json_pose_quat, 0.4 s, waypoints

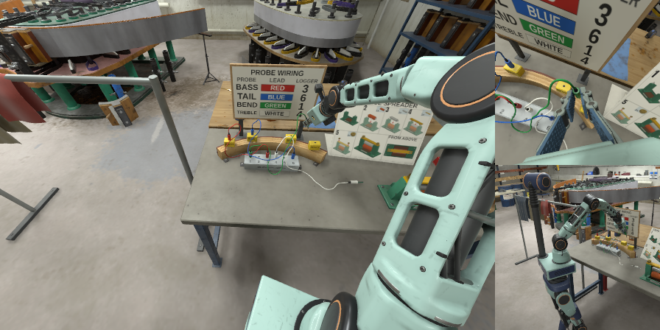R 736 152 230, 60 26 -76, 70 -63 34, 15. Base. Camera -7 163 711, 62 24 -74, 35 -94 0
{"arm": {"position": [0.736, 0.152, 0.230], "rotation": [0.025, 0.833, 0.431, 0.345], "gripper": 0.015}, "base": [0.000, 0.000, 0.000]}

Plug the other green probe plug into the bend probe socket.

{"arm": {"position": [0.766, 0.201, 0.192], "rotation": [-0.137, 0.848, 0.373, 0.352], "gripper": 0.000}}
